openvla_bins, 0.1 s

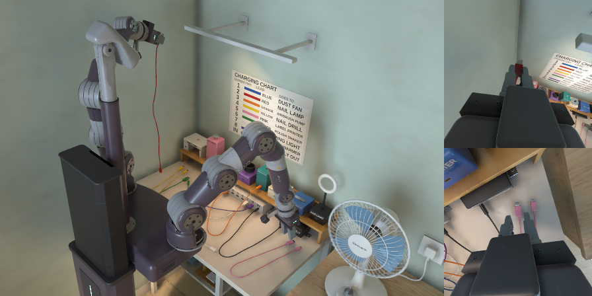R 258 327 1617, 18 77 61, 52 45 -72, 26. L -244 -421 1630, 38 -4 93, 87 36 -34, 15. Base. Camera 1154, 4 -86 -51

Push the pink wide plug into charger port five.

128 134 131 128 130 129 70 128 128 128 128 128 128 0 128 128 128
